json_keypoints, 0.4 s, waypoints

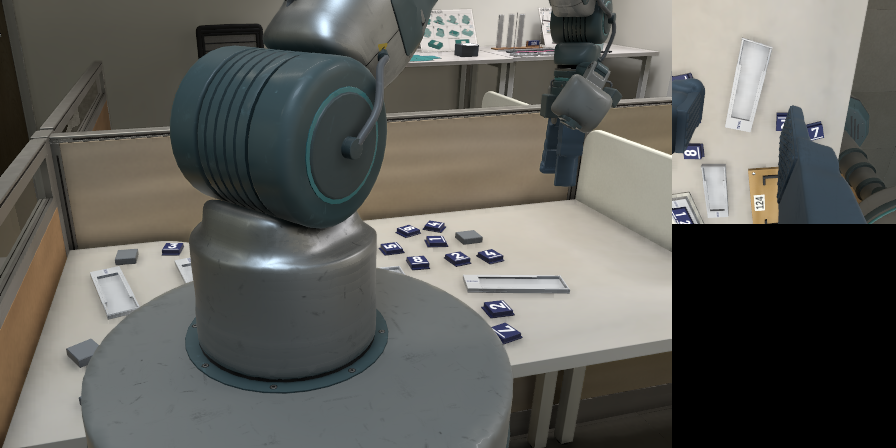R 317 -590 219, -10 6 -99, -89 43 12, 62. Base. Camera -401 147 532, 84 -38 -38, -41 -91 0
{"arm": {"points": [329.5, -596.9, 338.5, 354.0, -607.7, 214.6, 280.7, -572.3, 224.1]}, "base": [0.0, 0.0, 0.000]}

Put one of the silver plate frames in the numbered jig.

{"arm": {"points": [329.7, -596.3, 245.0, 354.2, -607.1, 121.0, 280.9, -571.7, 130.6]}, "base": [-0.1, 0.0, 0.000]}
